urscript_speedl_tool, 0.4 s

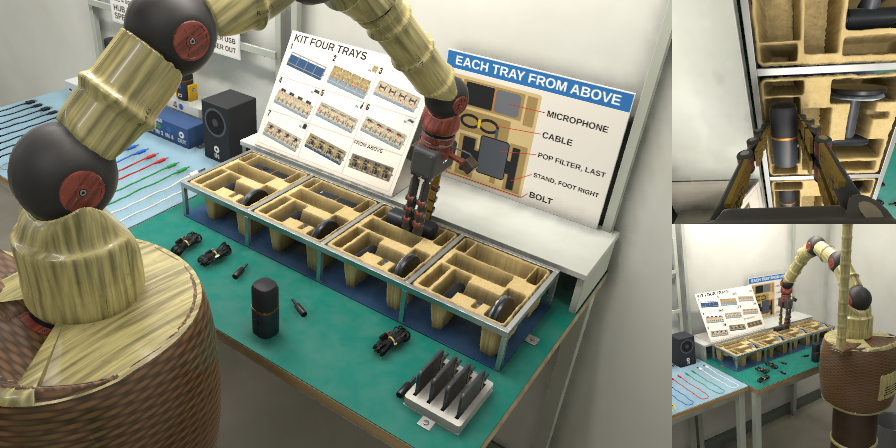R 206 715 1195, -6 100 6, -61 1 -79, 45. Base. Camera 825, 2 52 85, 100 -4 0

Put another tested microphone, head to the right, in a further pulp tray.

speedl(in_tool([0.000, -0.001, 0.001, 0.00, 0.00, 0.00]), a=5)
rq_move(144)
set_base([0.000, 0.000, 0.000])
